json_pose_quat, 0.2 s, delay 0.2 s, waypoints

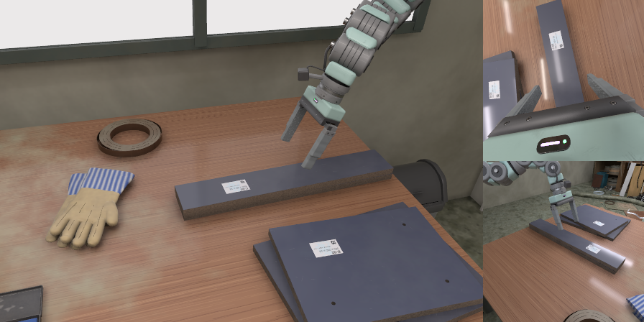R 456 155 916, 41 2 -91, 4 -100 -1, 110. Camera 872 962 1525, -26 -77 -59, -95 29 4
{"arm": {"position": [0.456, 0.155, 0.916], "rotation": [0.007, -0.978, -0.019, -0.208], "gripper": 0.110}}

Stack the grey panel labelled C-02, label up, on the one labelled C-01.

{"arm": {"position": [0.457, 0.155, 0.927], "rotation": [0.007, -0.978, -0.018, -0.207]}}
